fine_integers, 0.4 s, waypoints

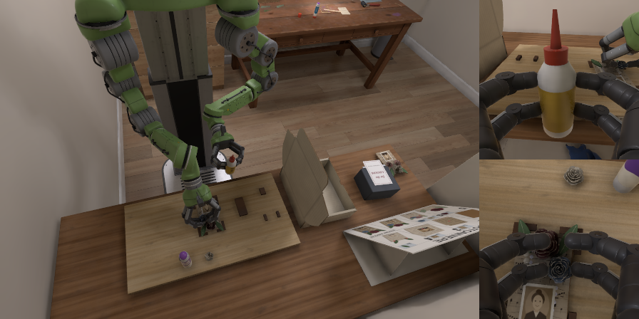R 557 -32 51, 59 8 -80, 13 -99 0, 12, tips 18 -15 128, 18 13 127, -18 20 130, -18 -20 130. L 378 109 95, 98 6 -17, 6 -100 0, 31, tips 19 21 131, 18 -26 130, -18 -25 131, -18 22 131. Base. Camera 879 -49 899, -53 20 -82, 28 96 6
55672,-3171,5086,-29395,-1933,-9713,1248,1844,-1537,12848,1842,1311,12697,-1842,1978,12969,-1842,-1957,12971,37825,10868,9462,-23794,-677,-19953,3120,1857,2086,13145,1842,-2633,12998,-1842,-2464,13061,-1842,2247,13069,0,0,0

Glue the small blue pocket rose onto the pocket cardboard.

55658,-3155,4026,-29384,-1930,-9721,1244,1845,-1542,12848,1842,1291,12684,-1842,1327,12724,-1842,-1259,12724,37832,10857,9473,-23790,-672,-19953,1670,1845,1021,12620,2042,-1331,12497,-1642,-1359,12662,-1642,1454,12693,2,-9,1
